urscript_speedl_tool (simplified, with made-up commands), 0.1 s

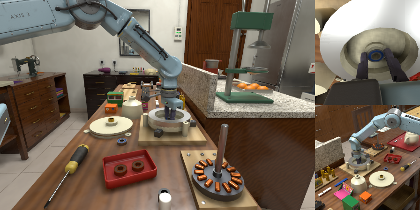R 48 257 643, 0 100 0, 45 0 -89, 33. Base. Camera 312, 1 31 95, 100 -2 0

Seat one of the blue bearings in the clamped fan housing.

speedl(in_tool([0.000, 0.001, 0.000, 0.04, -0.01, 0.03]), a=5)
rq_move(99)
set_base([0.000, 0.000, 0.00])
